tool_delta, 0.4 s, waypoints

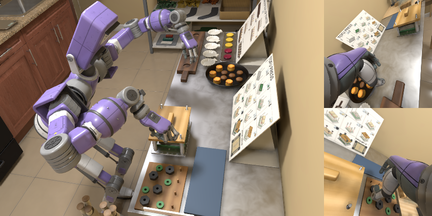R -67 791 734, 9 100 -5, 89 -10 -44, 27, tips 16 18 106, 16 75 108, 6 43 74, -10 40 66. L 64 785 1297, 0 100 -1, -52 1 85, 42, tips 15 -18 125, 23 -76 125, 6 -75 126, -10 -40 66. Base. Camera 936, -7 65 76, 99 10 0

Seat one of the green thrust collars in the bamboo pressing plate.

R417522538505499519493t500504499i501496498m500500499r500500499 L500500500500500500501t500500500i500500500r500500499 B500500500
